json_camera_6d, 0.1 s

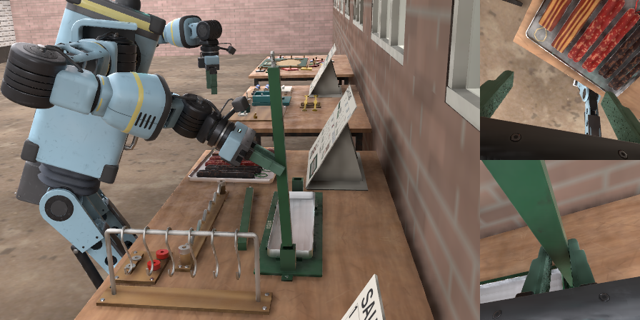R 80 13 1089, 87 50 5, -15 35 -92, 22. L -104 -265 1935, 3 95 31, 20 30 -93, 110. Base. Camera 576, -4 -96 -29
{"right": {"position": [0.080, 0.013, 1.089], "rotation": [0.476, -0.794, -0.379, -0.151, 0.351, -0.924], "gripper": 0.022}, "left": {"position": [-0.104, -0.265, 1.935], "rotation": [0.980, -0.087, 0.178, 0.196, 0.297, -0.934], "gripper": 0.110}, "base": [0.000, 0.000, 0.000]}

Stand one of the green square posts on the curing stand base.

{"right": {"position": [0.080, 0.018, 1.091], "rotation": [0.470, -0.799, -0.376, -0.142, 0.352, -0.925], "gripper": 0.000}, "left": {"position": [-0.104, -0.265, 1.935], "rotation": [0.980, -0.087, 0.178, 0.196, 0.297, -0.934], "gripper": 0.110}, "base": [0.000, 0.000, 0.000]}
